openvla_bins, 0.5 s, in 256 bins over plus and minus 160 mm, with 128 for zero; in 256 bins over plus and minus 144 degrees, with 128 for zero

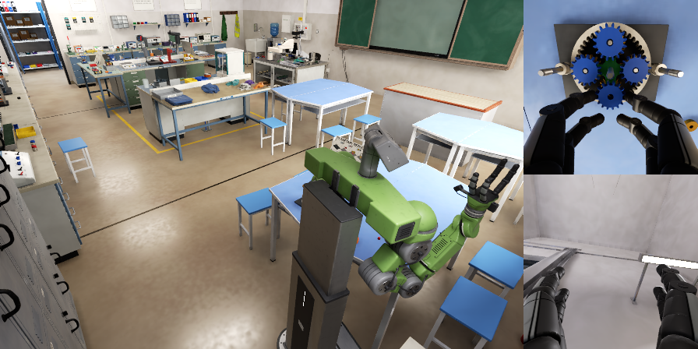R 747 -8 932, -4 -79 -61, -89 31 -35, 126, tips 18 -74 147, 18 74 147, -18 74 147, -18 -74 147. L 384 136 2031, 0 86 51, -62 -40 67, 37, tips 18 26 147, 18 -28 146, -18 -17 144, -18 17 144. Base. Camera 1233, 0 -86 -51

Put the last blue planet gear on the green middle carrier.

128 128 128 128 128 128 255 128 128 128 128 128 128 128 128 128 128 128 128 128 135 132 128 128 128 45 128 128 128 128 128 128 128 128 128 128 128 128 128 128 128
